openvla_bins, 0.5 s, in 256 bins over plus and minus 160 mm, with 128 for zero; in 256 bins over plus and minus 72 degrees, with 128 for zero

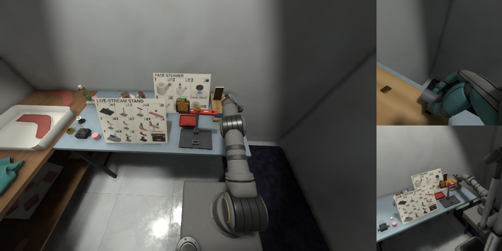R 347 -106 931, 2 19 98, 100 4 -2, 17, tips 13 23 104, 20 53 105, 5 52 106. Base. Head 2 52. Camera 1543, 0 -62 -78

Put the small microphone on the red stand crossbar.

126 126 123 128 128 128 6 128 128 128 128 128 128 128 128 128 128 128 128 128 128
